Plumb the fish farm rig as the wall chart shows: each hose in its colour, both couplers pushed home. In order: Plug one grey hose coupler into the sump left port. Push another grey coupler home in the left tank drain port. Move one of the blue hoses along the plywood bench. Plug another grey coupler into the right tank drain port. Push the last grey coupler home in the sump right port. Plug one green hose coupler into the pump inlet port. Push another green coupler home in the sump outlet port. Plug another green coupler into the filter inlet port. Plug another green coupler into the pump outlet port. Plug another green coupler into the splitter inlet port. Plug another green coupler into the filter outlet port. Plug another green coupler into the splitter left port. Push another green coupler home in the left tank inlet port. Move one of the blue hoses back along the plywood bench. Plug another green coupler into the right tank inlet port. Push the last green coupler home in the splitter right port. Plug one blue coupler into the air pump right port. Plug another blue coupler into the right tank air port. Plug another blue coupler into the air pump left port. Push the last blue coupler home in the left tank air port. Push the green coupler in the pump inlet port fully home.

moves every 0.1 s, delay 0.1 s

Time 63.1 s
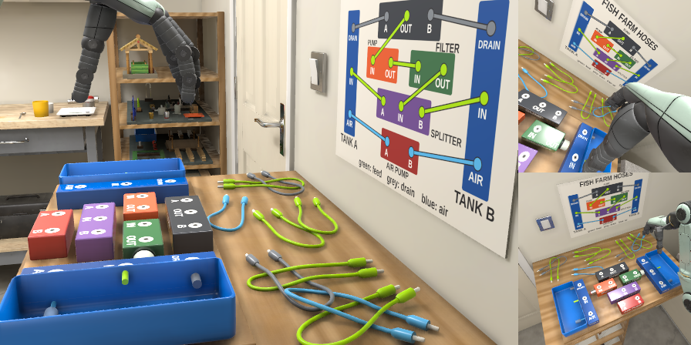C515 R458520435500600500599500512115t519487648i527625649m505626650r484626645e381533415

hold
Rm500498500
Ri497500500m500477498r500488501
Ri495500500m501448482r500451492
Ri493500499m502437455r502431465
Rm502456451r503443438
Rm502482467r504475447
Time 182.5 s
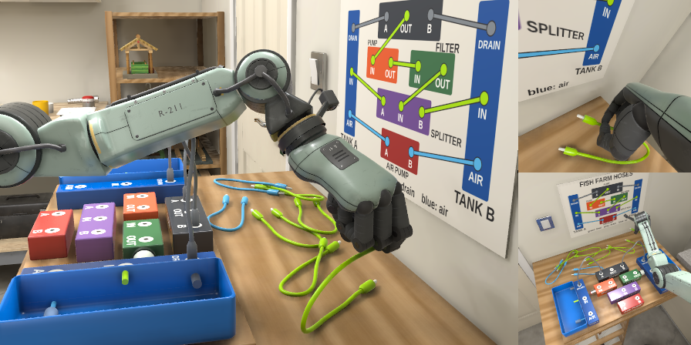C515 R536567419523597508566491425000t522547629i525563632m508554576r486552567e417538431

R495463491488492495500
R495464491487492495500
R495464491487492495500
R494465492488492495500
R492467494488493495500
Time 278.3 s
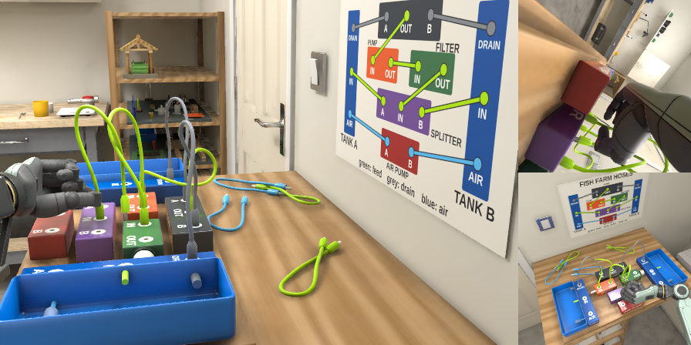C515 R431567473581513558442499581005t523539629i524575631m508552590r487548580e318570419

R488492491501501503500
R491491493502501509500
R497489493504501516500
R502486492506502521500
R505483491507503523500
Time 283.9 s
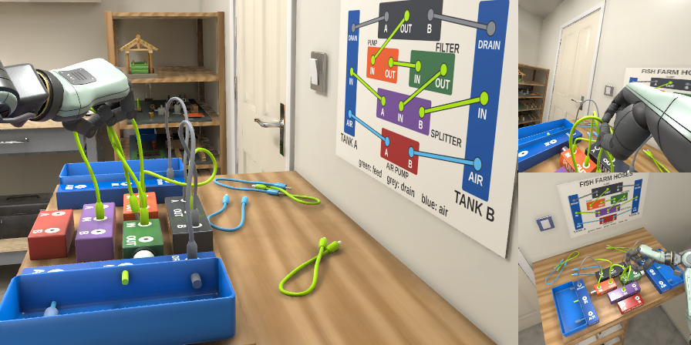C515 R440536468504568573567444548000t522546630i525563632m508552581r486549572e348562416

R502497501501500498500m500501497r500501497
R503494501501500495500r500501498
R503495501501500494500m500502498r500502498
R503497500502500494500r500501499
R504499500502500494500
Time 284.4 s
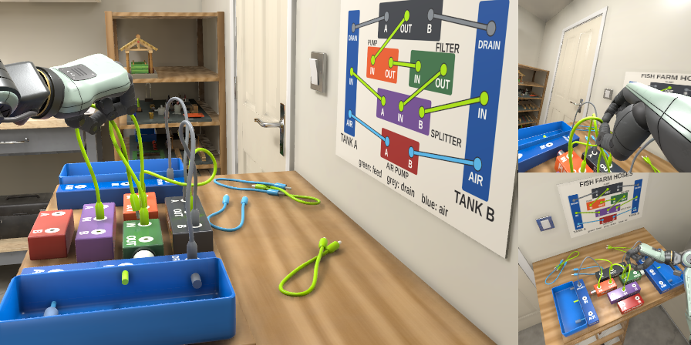C515 R441534468508567574563439548000t522546630i525563632m508553576r486551568e348562416

R504500500501501494500
R504500500502501494500
R503500500502500494500
R504500500501500494500
R504500500501500494500
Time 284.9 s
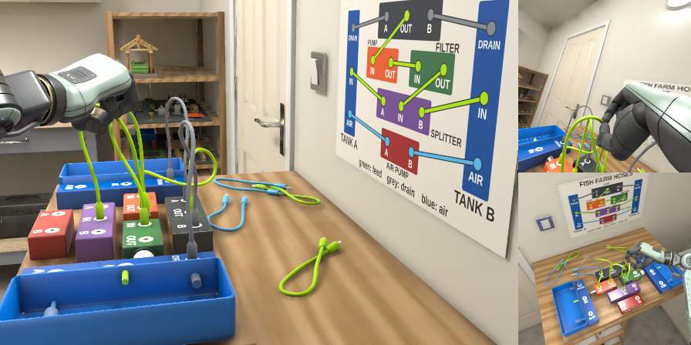C515 R443534468517562576555430545000t522546630i525563632m508554575r486552567e346563416

R504500500502500493500
R503500500502500494500
R503500500501500495500
R503500500501500495500
hold
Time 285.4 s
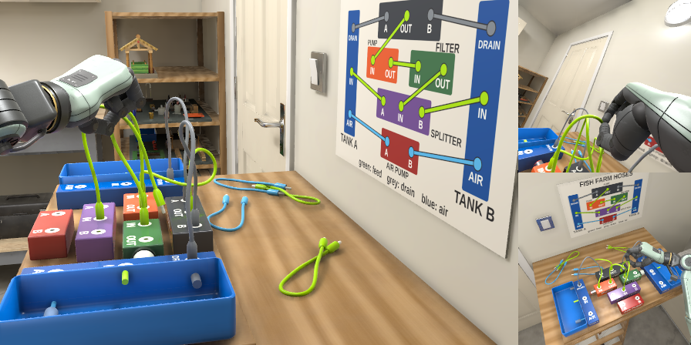C515 R446534469524558578547423543000t522546630i525564632m508554575r486552567e346563416

hold
hold
hold
hold
hold
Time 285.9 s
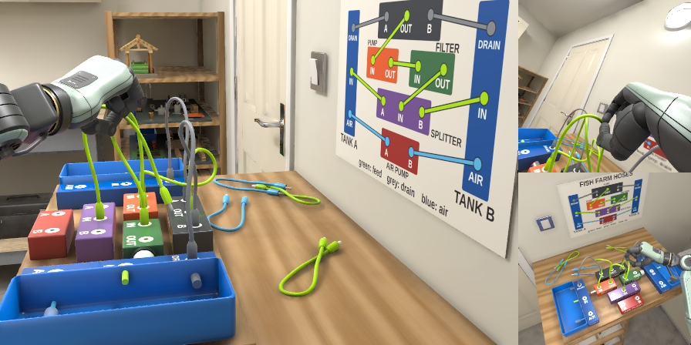C515 R446534469524557578546422543000t522546630i525564632m508554575r486552567e346563416

R499500499500503499500
R498500498500506499500
R496499497500508500500
R496499496500510500500
R497500495500510499500
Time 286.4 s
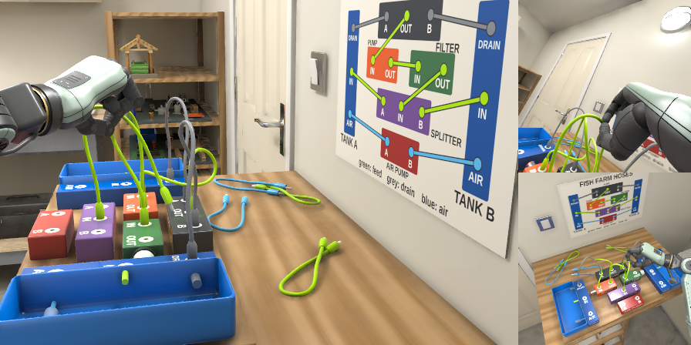C515 R445534467532558575550422538000t522546630i525564632m508554575r486552567e339566417

R497500495500510499500
R497500496500510500500
R496500496500510500500
R496501496500510500500
R496501496500510501500
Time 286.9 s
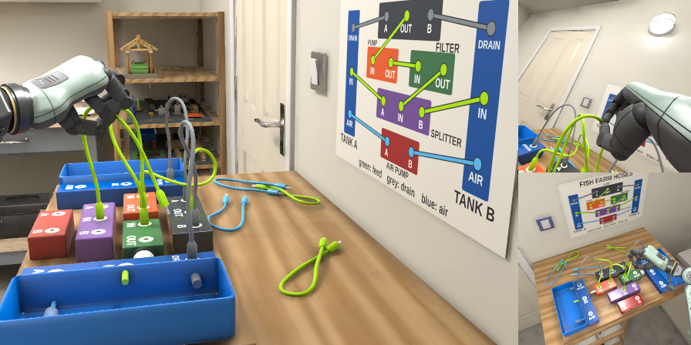C515 R444534464546557568556422528000t522546630i525564632m508554575r486552567e329569418

R496500496500510501500
R496500496500510501500
R496501496500510501500
R496501497500509501500
R496500496501509501500
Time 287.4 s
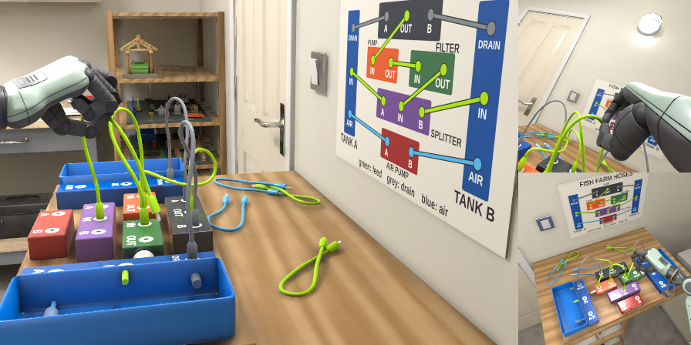C515 R443534461557559558562423517000t522546630i525563632m508554575r486552567e320570420

R496501496501510502500
R496501496501510502500
R495501496501510502500
R495501496501510503500
R495501496501509503500
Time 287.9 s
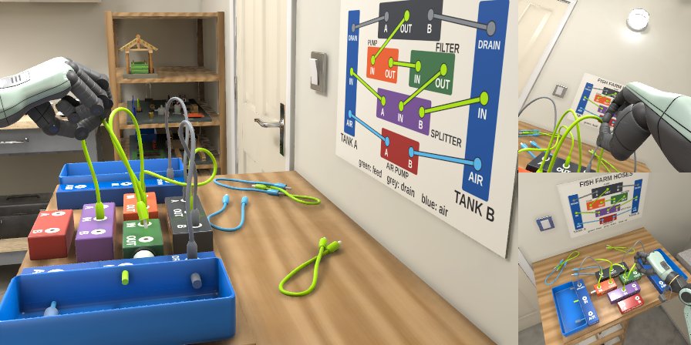C515 R440535459564560547567426503000t522546630i525563632m508554575r486552567e313571420

R496501495501509502500
R495502495501510502500
R495503496502509503500
R495502496502509504500
R495503495502509504500
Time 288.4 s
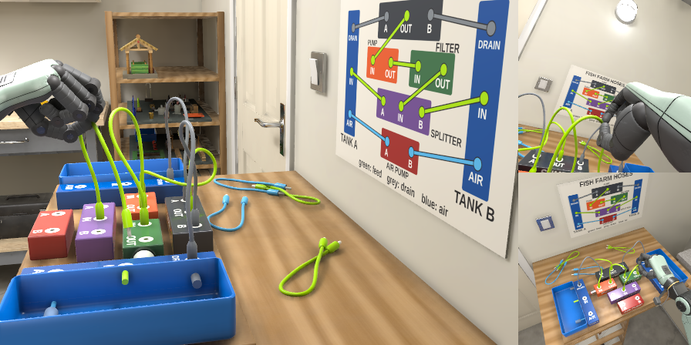C515 R438536456569562538570430488000t522546630i525563632m508554575r486552567e308571420

R495505495503509503500
R494505495503509504500
R494504495503508504500
R495508494504508504500
R496513494504507504500
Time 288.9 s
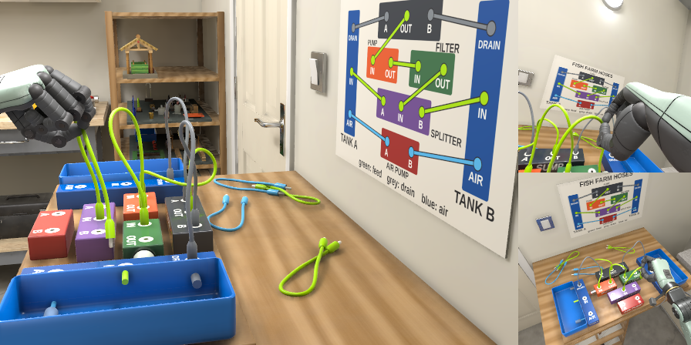C515 R435538453570565531572435474000t522546630i525563632m508554575r486552567e306571420

R496514495504505504500
R497512495503504504500
R499507497
hold
R500500500500500500500
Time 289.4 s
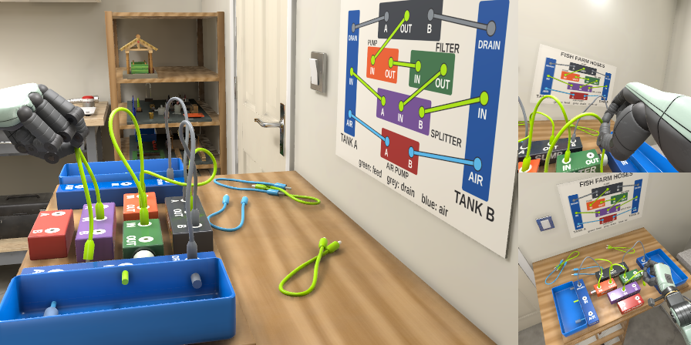C515 R433544450568567528573442463000t522546630i525563632m508554575r486552567e303571419

hold
hold
hold
R500505500
R500509501
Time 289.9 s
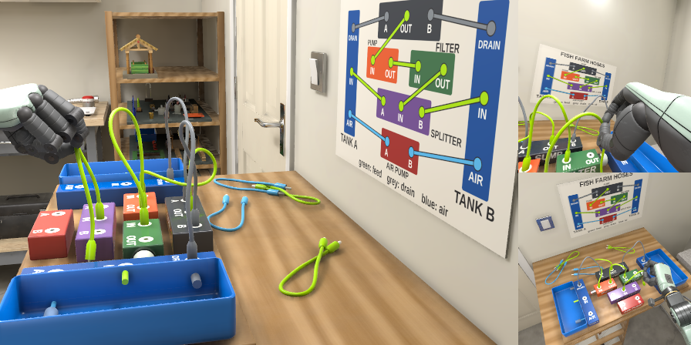C515 R433544450568567529573442463000t522546630i525563632m508554575r486552567e302571419

R500509500
R500508500
hold
hold
hold
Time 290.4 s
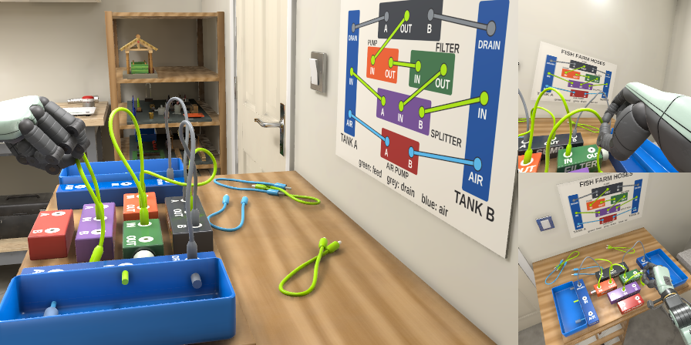C515 R433548450568567529573442463000t522546630i525563632m508554575r486552567e300571418

hold
hold
hold
hold
Rt505525483i506476482
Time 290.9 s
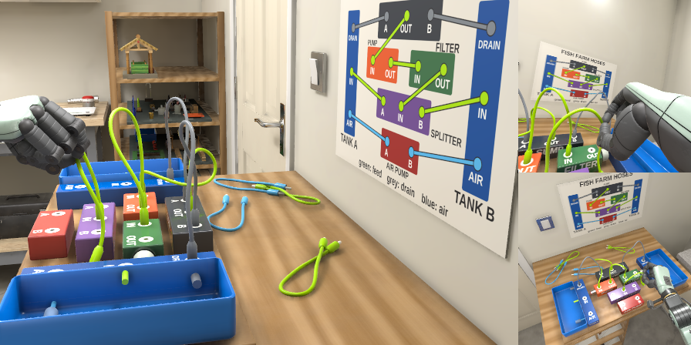C515 R433548450568567529573442463000t522546630i525563632m508554575r486552567e300571418

Rt503518488i504484487m500500502r500499503
Rt501504495i501498495m500498507r500499506
Rt500494499i499509499m500497510r500497510
Rt500492500i499510500m500499510r500497508
Rt500491501i498510501r500499506
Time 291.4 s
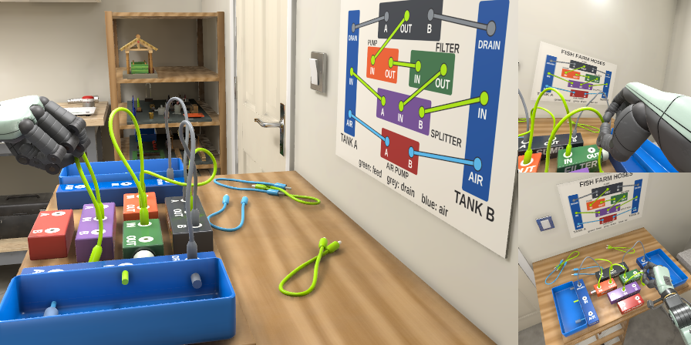C515 R433548450568567529573442463000t522544628i524569630m508551584r487549576e300571418

Rt500496500i499504500m500500503
Ri500500499m500500502
R499500499t500501500i500499500
R497497496i500499500
R494493492
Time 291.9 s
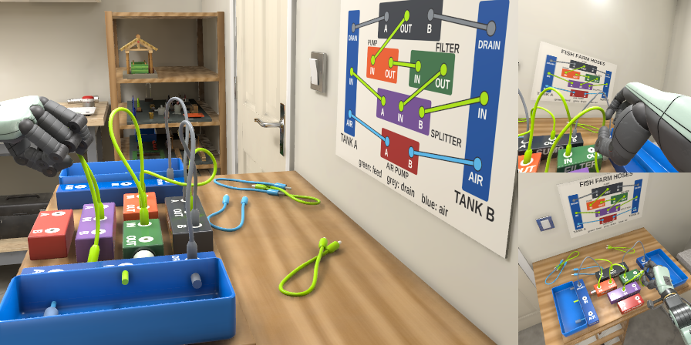C515 R433548450568567528573442463006t522538628i524575630m508552589r487549580e300571418

R492491490
R491490490
R494494494
R499498498
hold
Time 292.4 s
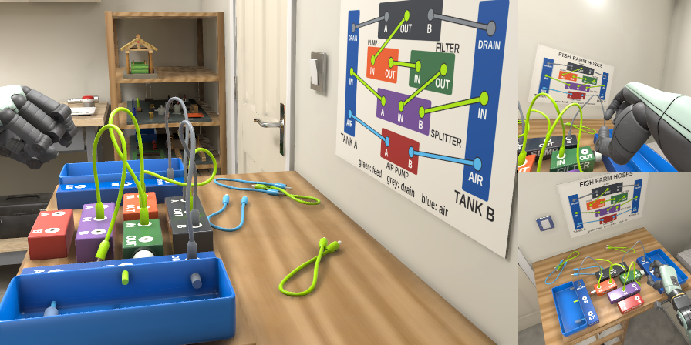C515 R429544445568567529573442463005t522539628i524574630m508552589r487549580e298571418

hold
hold
hold
R502506500500501505500
R506514501500501510500
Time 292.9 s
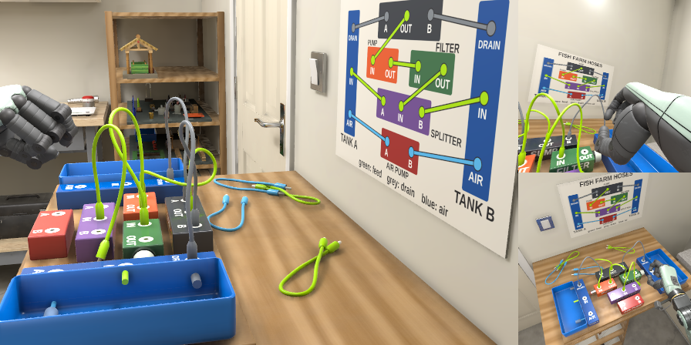C515 R429544445568567528573442463005t522539628i524574630m508552589r487549580e298571418

R509521501500501515500
R512525500499502519500
R513527500499502521500
R513529500499502523500
R512528500499502523500
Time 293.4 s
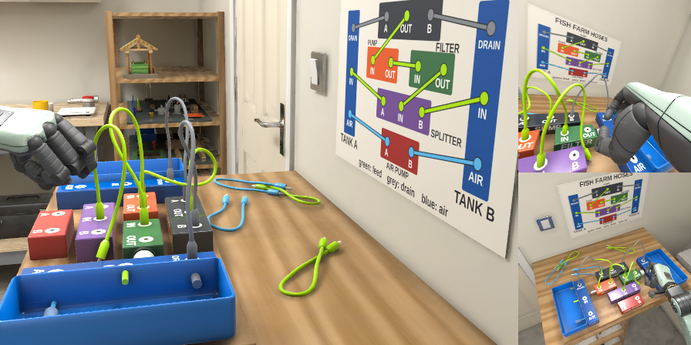C515 R434557445546585527585466461005t522539628i524574630m508552589r487549580e313571421

R512525501499502522500
R509520503499501518500
R507515505499501513500
R505513507500500507500
R504511507500500502500
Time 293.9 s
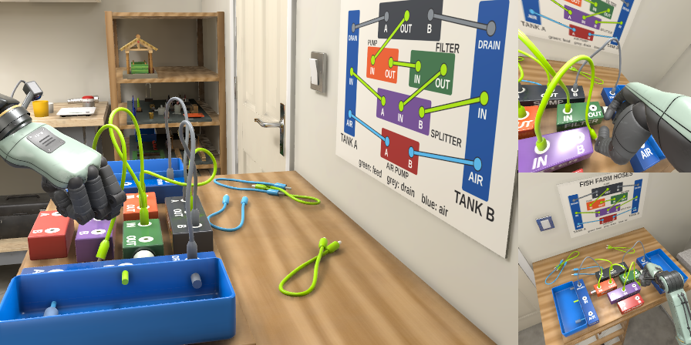C515 R438570447513596525591498458005t522539628i524574630m508552589r487549580e333567426

R502507505
hold
R500500500500500500500
hold
hold
R501503500503500499500
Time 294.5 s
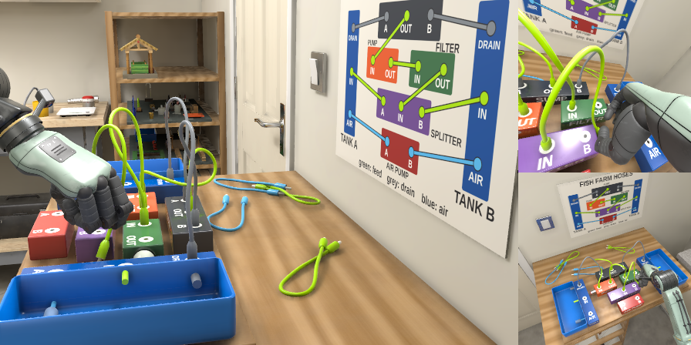C515 R439574449511596525591500458005t522539628i524574630m508552589r487549580e333567426

R501506502505501498500
R502508504505501498500
R503508505504500498500
R504507508
R504506509
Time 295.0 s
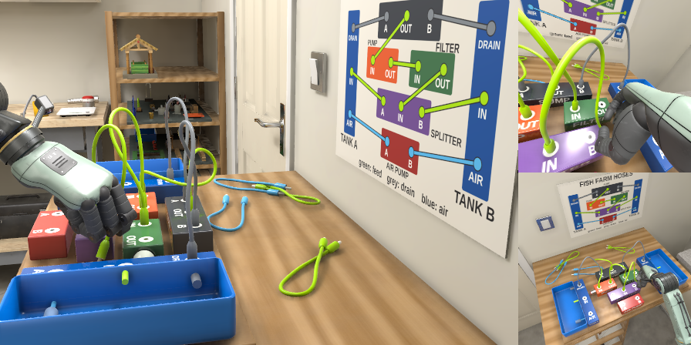C515 R441577452514594532591501458005t522539628i524574630m508552589r487549580e331568425

R502503506
hold
R500500499
hold
hold
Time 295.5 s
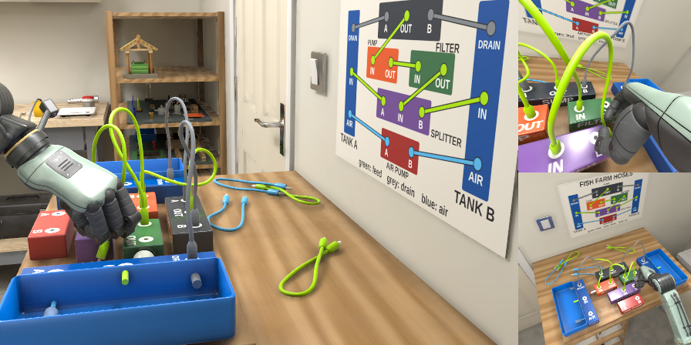C515 R441578453514594532591500458005t522539628i524574630m508552589r487549580e331568426

hold
Rt500502500i500497500
Rt500504500i500495500
hold
Rt500503500i500495500
Rt500503500i500495500
Ri501495500
